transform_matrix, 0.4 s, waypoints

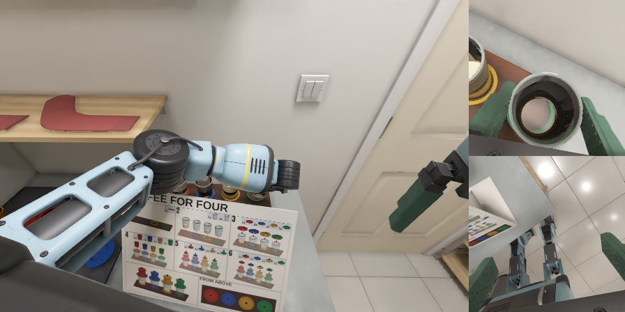R 300 -197 414, 0 0 -100, -14 -99 0, 110. L 626 53 110, 58 34 -74, 50 -87 0, 66. Base. Head 15 40. Camera 134 22 621, 74 20 -64, 26 -97 0
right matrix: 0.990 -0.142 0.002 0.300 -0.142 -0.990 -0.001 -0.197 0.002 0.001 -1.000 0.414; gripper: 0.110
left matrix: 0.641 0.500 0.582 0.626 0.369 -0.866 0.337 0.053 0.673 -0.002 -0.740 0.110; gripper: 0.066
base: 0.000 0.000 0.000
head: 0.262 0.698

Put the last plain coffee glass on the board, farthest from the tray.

right matrix: 0.990 -0.142 0.002 0.300 -0.142 -0.990 -0.001 -0.198 0.002 0.001 -1.000 0.414
left matrix: 0.642 0.502 0.580 0.626 0.369 -0.865 0.340 0.066 0.672 -0.004 -0.740 0.098; gripper: 0.056
head: 0.259 0.698
